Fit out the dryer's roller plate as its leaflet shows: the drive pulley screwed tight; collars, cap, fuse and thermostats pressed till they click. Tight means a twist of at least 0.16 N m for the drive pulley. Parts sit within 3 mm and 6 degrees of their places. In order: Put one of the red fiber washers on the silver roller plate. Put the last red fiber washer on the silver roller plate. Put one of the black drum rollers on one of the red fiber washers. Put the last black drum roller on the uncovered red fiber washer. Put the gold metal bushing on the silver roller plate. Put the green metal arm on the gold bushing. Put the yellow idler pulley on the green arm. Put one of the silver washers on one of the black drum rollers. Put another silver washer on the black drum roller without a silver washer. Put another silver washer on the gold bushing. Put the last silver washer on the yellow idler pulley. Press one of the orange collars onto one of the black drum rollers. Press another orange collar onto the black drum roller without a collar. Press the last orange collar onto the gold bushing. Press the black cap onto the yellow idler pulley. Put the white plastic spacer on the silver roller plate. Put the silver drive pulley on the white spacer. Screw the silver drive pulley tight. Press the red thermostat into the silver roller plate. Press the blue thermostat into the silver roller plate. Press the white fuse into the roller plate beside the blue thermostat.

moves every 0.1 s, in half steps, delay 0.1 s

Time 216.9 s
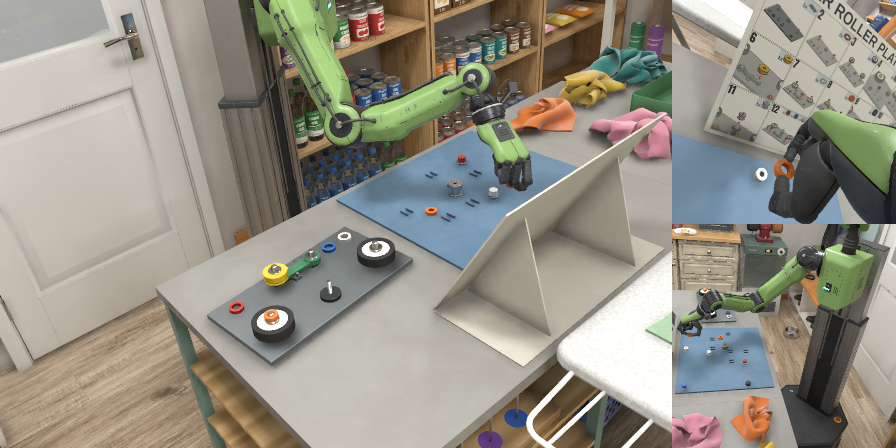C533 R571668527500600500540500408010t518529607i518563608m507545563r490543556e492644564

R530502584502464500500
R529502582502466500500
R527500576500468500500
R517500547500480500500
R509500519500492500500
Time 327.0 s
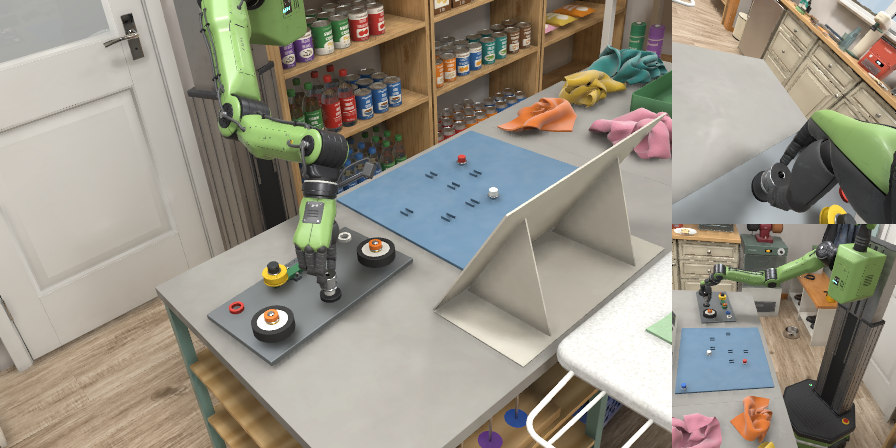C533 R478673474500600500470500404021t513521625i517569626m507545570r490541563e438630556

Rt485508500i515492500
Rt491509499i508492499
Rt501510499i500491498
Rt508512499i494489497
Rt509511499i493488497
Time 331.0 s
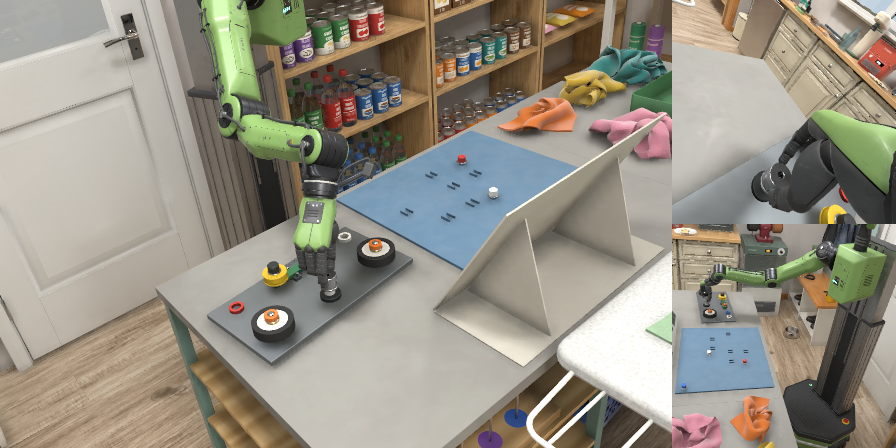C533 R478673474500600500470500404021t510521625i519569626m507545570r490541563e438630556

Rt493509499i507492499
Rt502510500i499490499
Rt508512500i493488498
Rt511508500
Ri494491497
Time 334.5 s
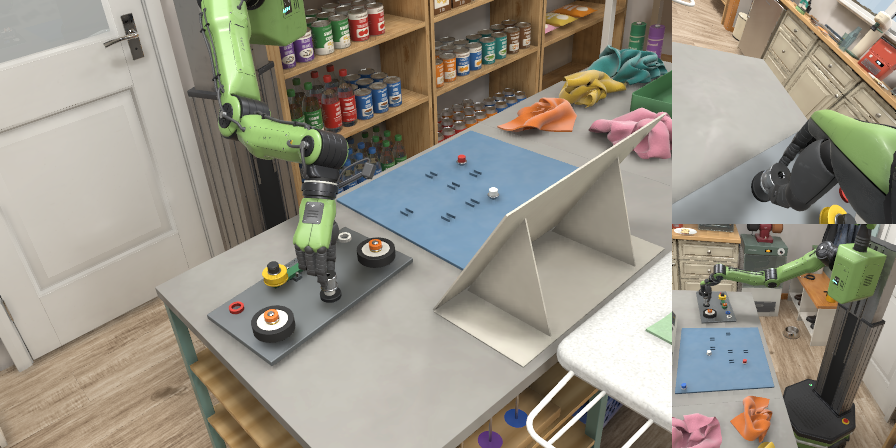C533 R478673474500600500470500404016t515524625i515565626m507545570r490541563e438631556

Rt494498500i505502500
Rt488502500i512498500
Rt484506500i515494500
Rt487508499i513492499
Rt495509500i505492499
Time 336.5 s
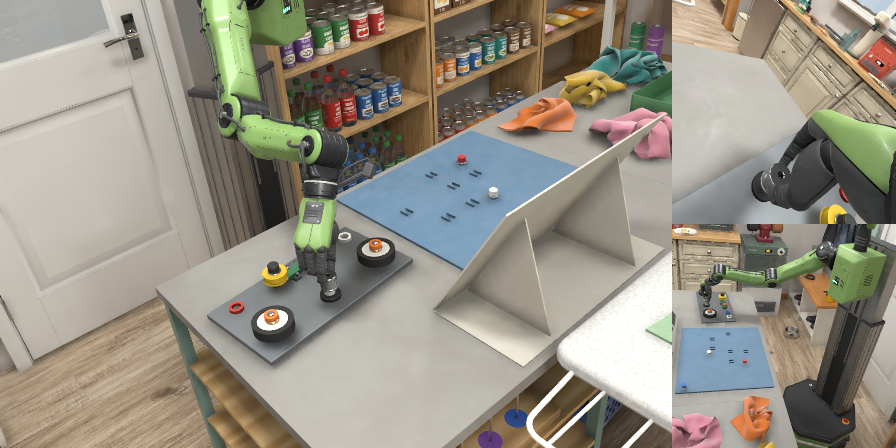C533 R478673474500600500470500404017t514523625i515566626m507545570r490541563e438631556

Rt491500500i509500500
Rt485505500i514495500
Rt485508500i514492500
Rt491509499i508492499
Rt501510499i500491498
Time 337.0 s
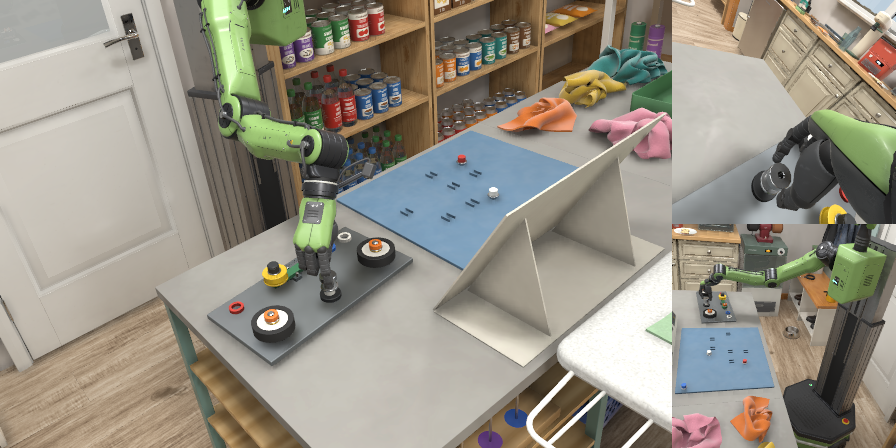C533 R478673474500600500470500404015t500525625i529565626m507545570r490541563e438630556

Rt508512499i495489497
Rt509511499i493488497
Rt510507500i494491498
Rt510506500
Rt511506499i493492497
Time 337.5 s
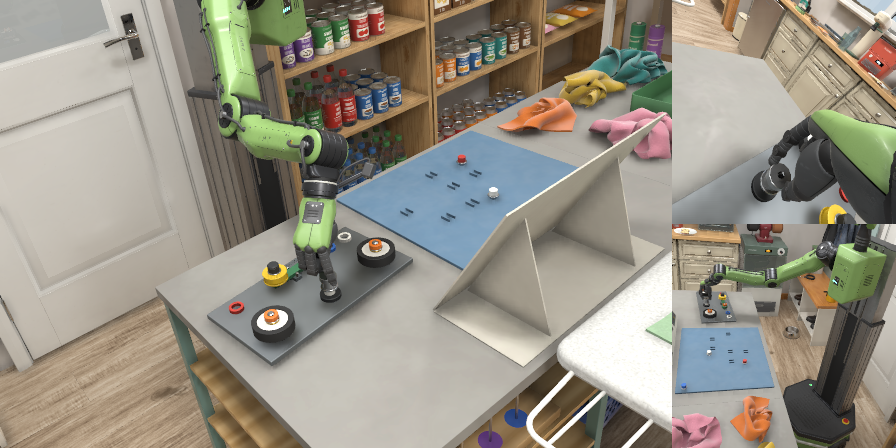C533 R478673474500600500470500405005t500532624i530559626m507545570r490541563e438630556

Rt512506498i493492496
Rt513507498i492492496
Rt513509498i492491496
Rt513510498i493491497
Ri495489496
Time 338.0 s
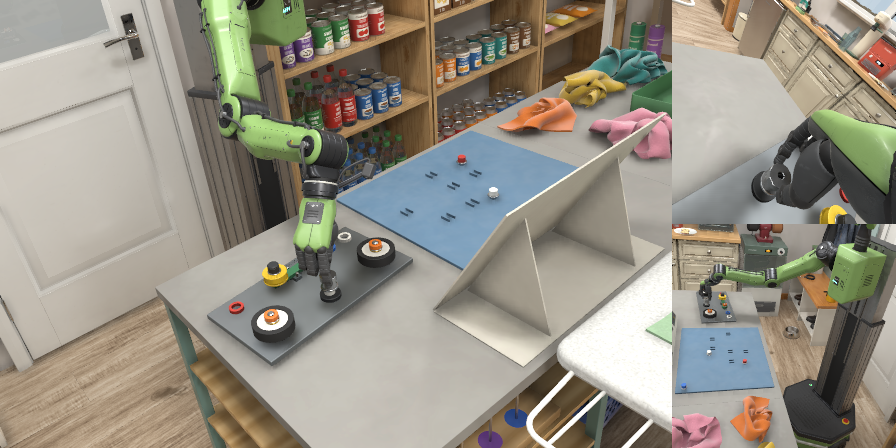C533 R478673474500600500470500404014t508526625i520564626m507545570r490541563e438630556

Rt509512497i497489497
Rt503499499i498502499
Rt501496499i499504500
Rt499496500i501504500
Rt494499500i507502500
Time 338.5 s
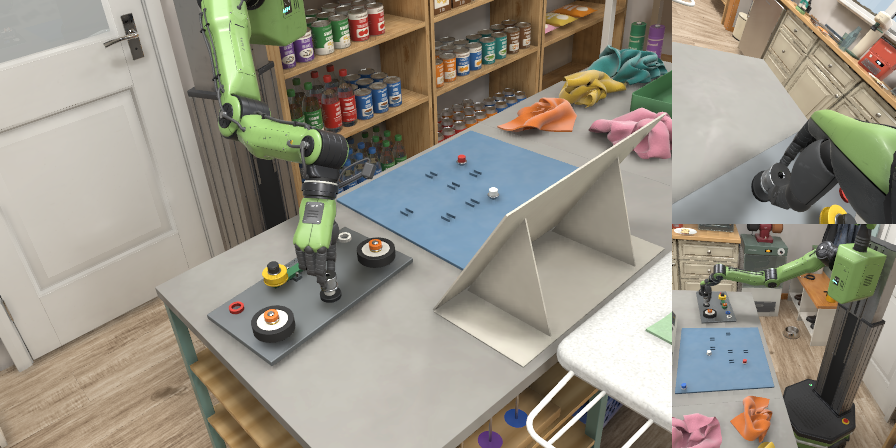C533 R478673474500600500470500404019t514522624i515567626m507545570r490541563e438631556

R500500500t487503500i513498500
Rt484507500i515493500
Rt488509500i511491500
Rt497510500i503491499
Rt505511500i496489498
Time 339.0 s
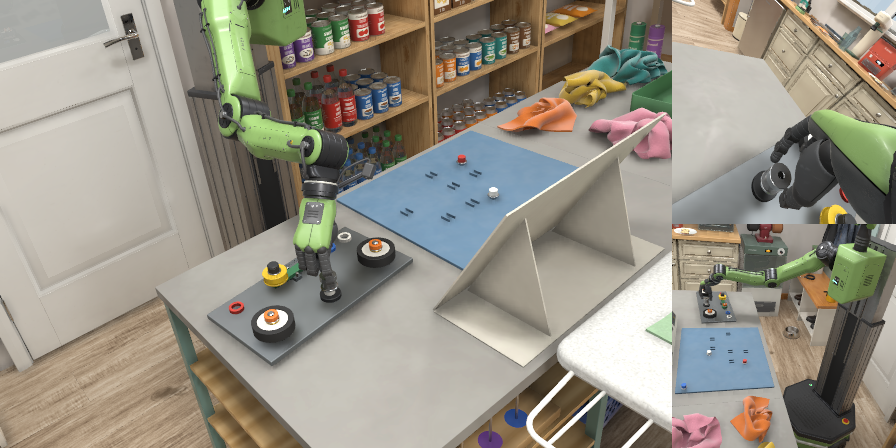C533 R478673474500600500470500404013t498526625i531563626m507545570r490541563e438630556

Rt509512499i493488497
Rt511507500i494491498
Ri494492497
Rt511506499i494492497
Rt511507498i493492496
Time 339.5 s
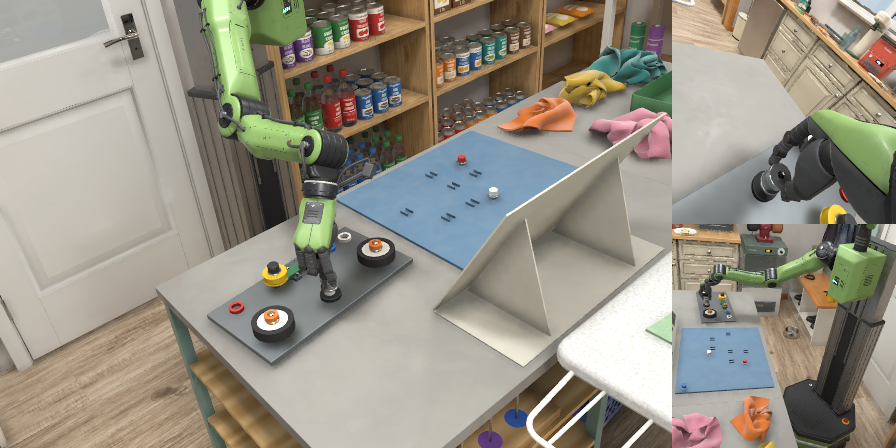C533 R478673474500600500470500405006t500531625i529559626m507545570r490541563e438630556

Rt512507498i492492496
Rt512508498i492492496
Rt512510498i493491497
Rt512511497i495490497
Ri496489497
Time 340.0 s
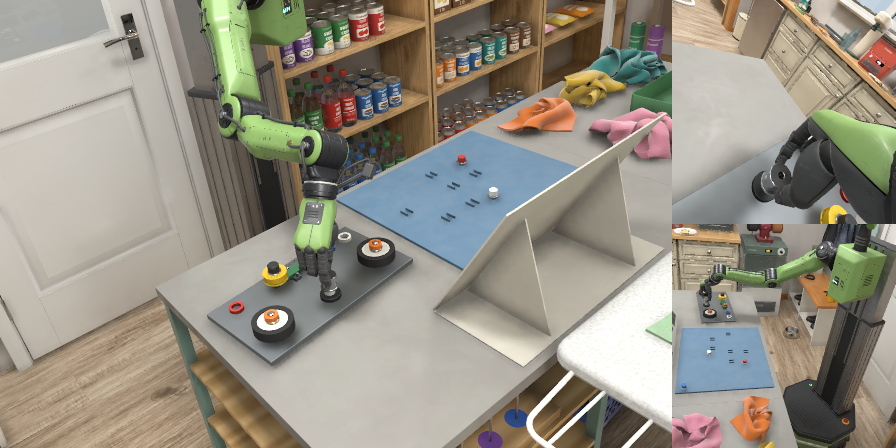C533 R478674474500600500470500404014t508525625i520564626m507545570r490541563e438631556

Rt505511497i498489497
Rt502505499i500496499
Rt501498500i501503500
Rt501496500i501504500
Ri500503500
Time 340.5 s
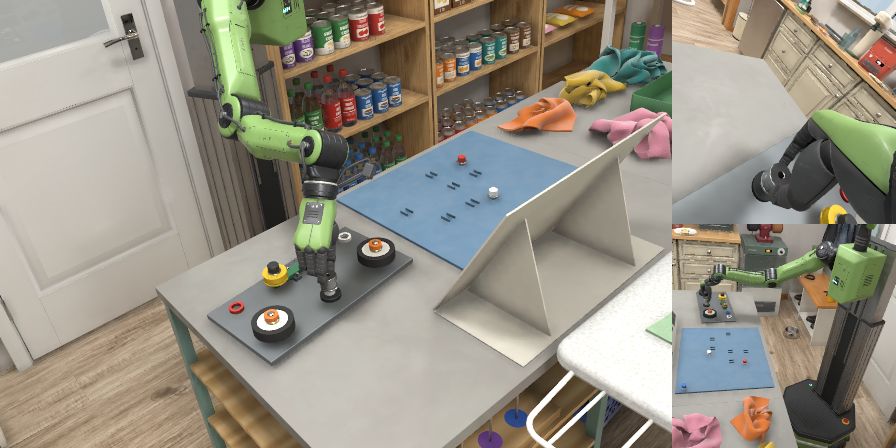C533 R478674474500600500470500404017t513524625i516566626m507545570r490541563e438631556

Ri499502500
hold
Rt501500500
Rt500501500m500500501
Rt501502500i500502499m499499504r500499503
hold
Rt500505500i500493500m499499503
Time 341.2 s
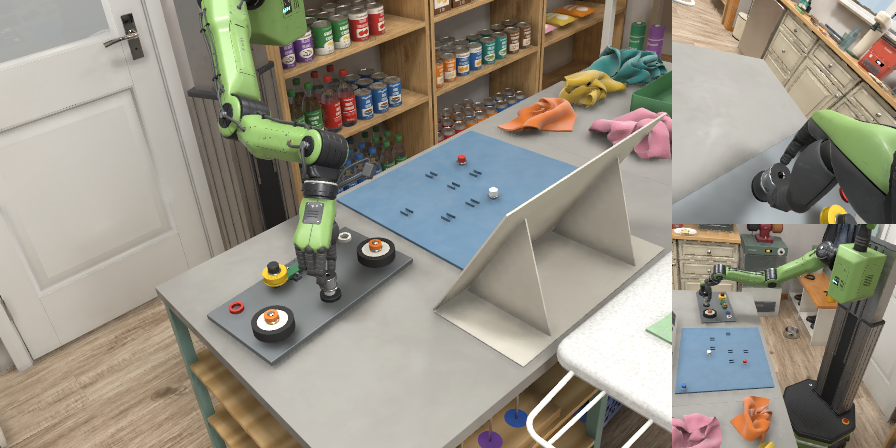C533 R478673474500600500470500404020t515522625i515570626m507544572r490541564e438630556

Rt500506500i500496500
Rt500502500i500495500m500500501
Rt500502499i500497499
Rt500506498i500493498m500500499r500500499
Rt501511497i501489497m500500497r500500497
Rt501512497i502489497
Rt501511498m500500497r500500497
Rm500500497r500500497
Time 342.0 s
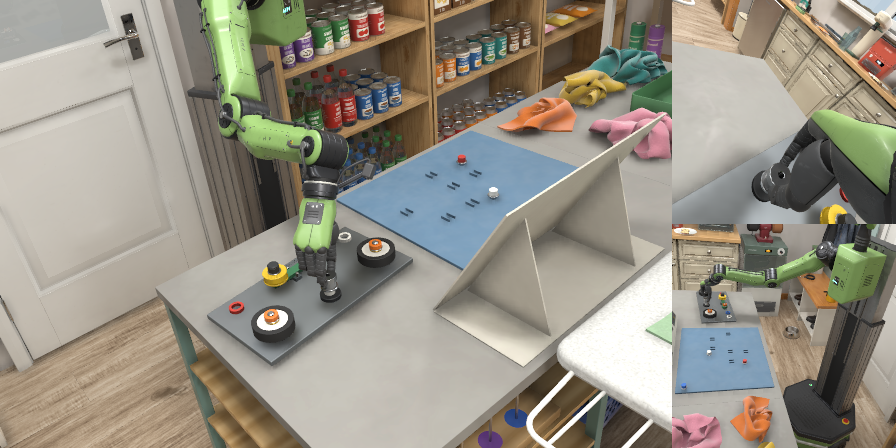C533 R478674474500600500470500405015t515525624i515565625m506543571r490540563e438631556

Rm500500497
Rt500511498m500500497r500500497
hold
Rm500500497r500501497
hold
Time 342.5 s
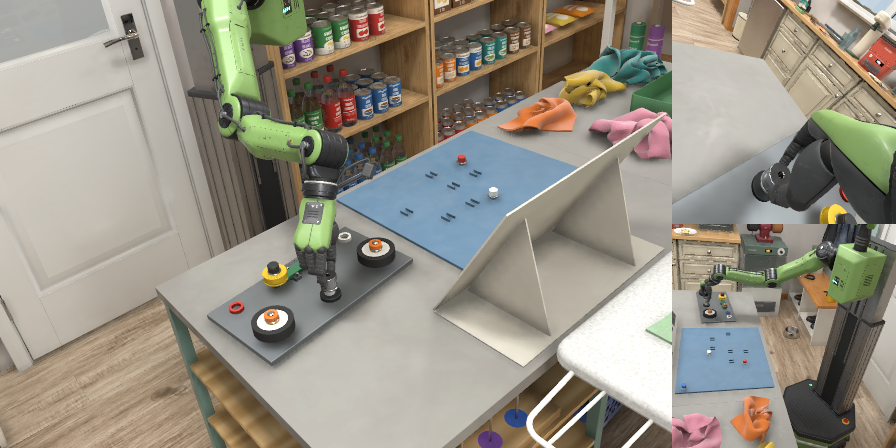C533 R478674474500600500470500405015t515525624i516565625m506543567r490540559e438631556

Rm500500497r500501498
hold
Rm500501498r500501499
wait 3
Rt501505499i501495499m500500501r500500501
Rt500496500i500504500m500500502r500499502
Rt498495500i502505500m500500503r500499503
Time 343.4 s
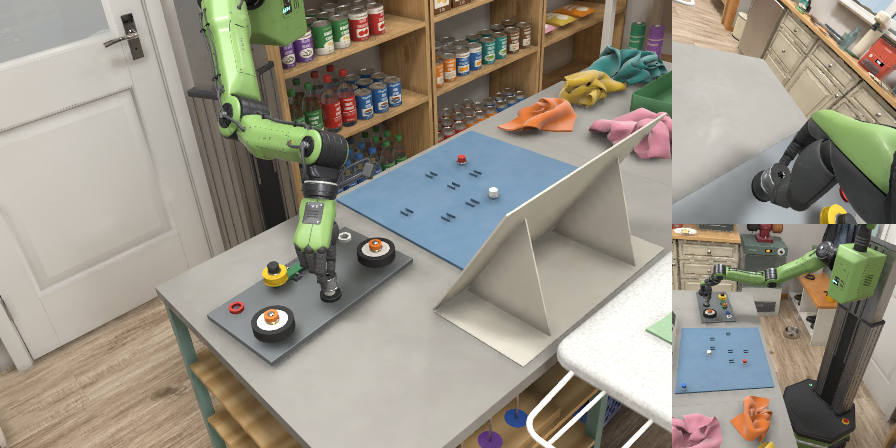C533 R478673474500600500470500405016t515524624i516565625m506544564r490542557e438631556

Rt492497500i507503500m500500503
Rt486503500i513498500m500500503r500500502
Rt484508500i515493500r500500502
Rt489509500i510492500
Rt498510500i503491499m500500501
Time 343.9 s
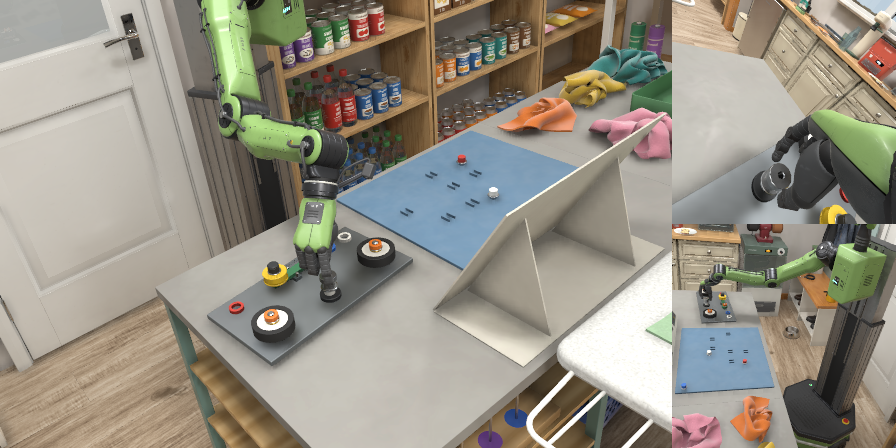C533 R478673474500600500470500404014t500525625i531565625m506544568r490541560e438630556

Rt506511500i496489498r500500501
Rt509511499i493488497m500500501
Rt510507500i494492498m500500501
Ri494492497
Rt511506499i494493497r500500501
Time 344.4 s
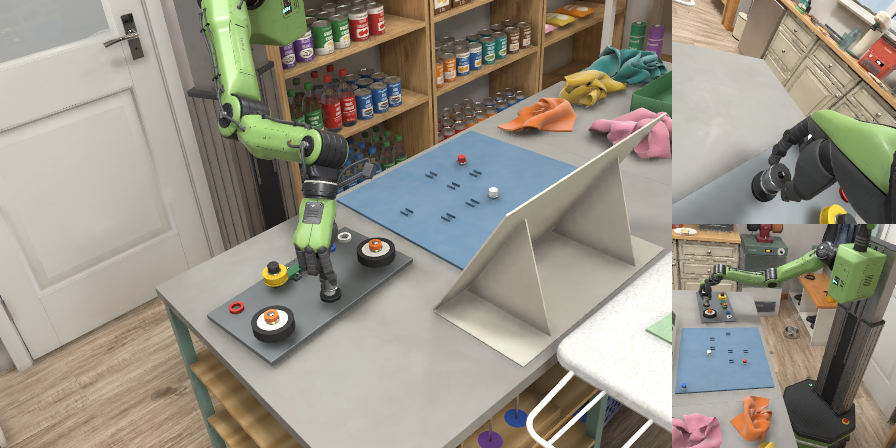C533 R478673474500600500470500405005t500531625i530559625m506544569r490541562e438630556

Rt512506499i493493497m500500501
Rt513506498i492493497
Rt514508497i492493496
Rt513509497i492492496
Rt512511497i494490496
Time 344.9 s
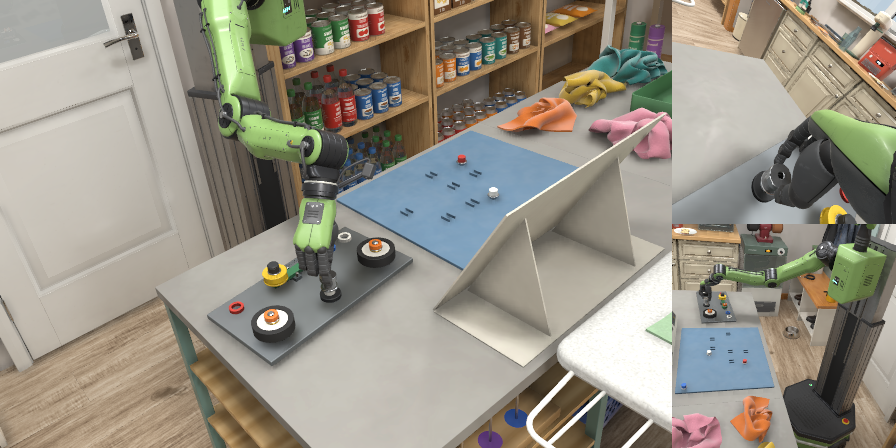C533 R478674474500600500470500404014t510525625i521564625m506544570r490541562e438631556

Rt510512497i496489497
Rt505511498i499491498
Rt502503499i499498499
Rt501497500i499504500
Rt501496500i499505500
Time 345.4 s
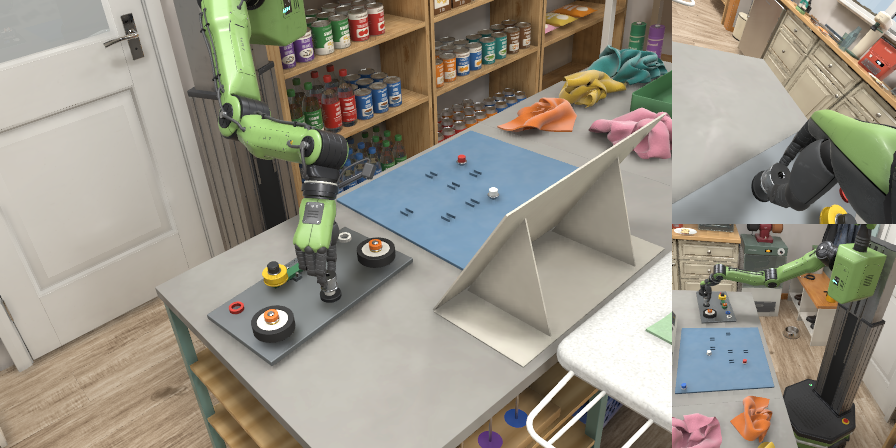C533 R478674474500600500470500404016t516524625i515566625m506544570r490541562e438631556

hold
Rt499498500i500502500
Ri501500500
Rt499500500i500501500
Rm500500501
Rt499501500m500499504r500499503
Ri500501500r500499504
R501500502501496502500t499500500i500502500r500499503
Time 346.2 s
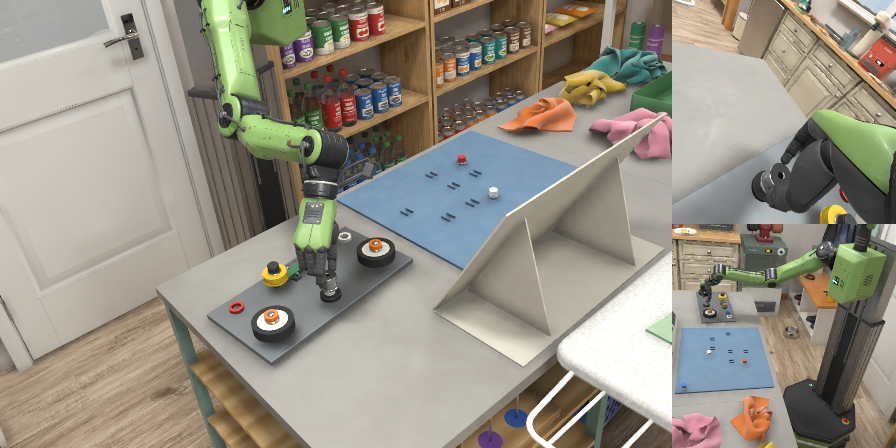C533 R478673474500600500470500404022t516521625i515571625m506544571r490541563e438630556

R502500501500486508500
R504500501501476512500
R504500501502472516500
R504502501502470516500
R504502501501470516500
